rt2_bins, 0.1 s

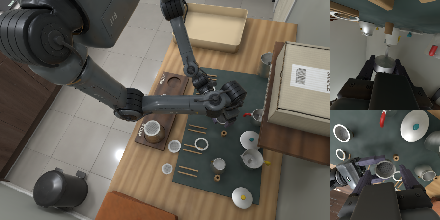R 426 -36 142, -4 4 -100, 65 -76 -6, 81. L 422 -32 111, 67 -74 -5, 74 67 0, 56. Base. Camera 412 -432 970, -26 38 -89, 93 34 -13

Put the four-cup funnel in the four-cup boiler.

0 128 128 127 128 128 128 36 128 128 128 128 128 128 128 128 128 128
